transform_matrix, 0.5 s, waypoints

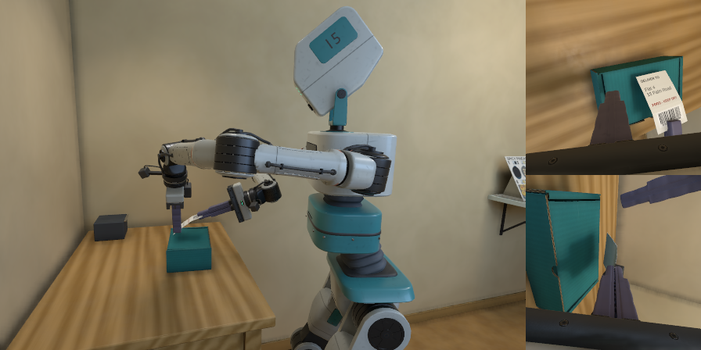R 502 -100 156, 94 2 -34, 34 1 94, 0. L 555 19 146, 8 -34 -94, 22 -91 35, 0. Base. Camera 289 947 468, 0 -99 -16, -100 -1 2
right matrix: -0.025 0.343 0.939 0.502 1.000 0.008 0.023 -0.100 0.001 0.939 -0.343 0.156; gripper: 0.000
left matrix: 0.972 0.221 0.079 0.555 0.235 -0.912 -0.337 0.019 -0.002 0.347 -0.938 0.146; gripper: 0.000
base: 0.000 0.000 0.000

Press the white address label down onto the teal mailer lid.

right matrix: -0.038 0.328 0.944 0.500 0.997 0.078 0.013 -0.099 -0.069 0.941 -0.330 0.114
left matrix: 0.972 0.221 0.079 0.580 0.235 -0.912 -0.337 -0.075 -0.002 0.346 -0.938 0.126
